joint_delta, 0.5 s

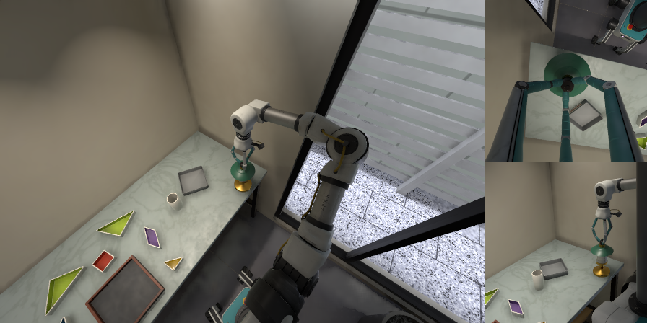R joints -8 129 3 92 -52 76 102, 499 -447 214, 1 0 -100, 16 99 0, 19, tips 0 -13 198, 16 9 199, -14 7 198. Torso joints 260. Base. Camera 129 -63 975, 41 -42 -81, -72 -70 0

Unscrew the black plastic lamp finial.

R499497498505498501496522t500536487i459477483m539478481 B500500500
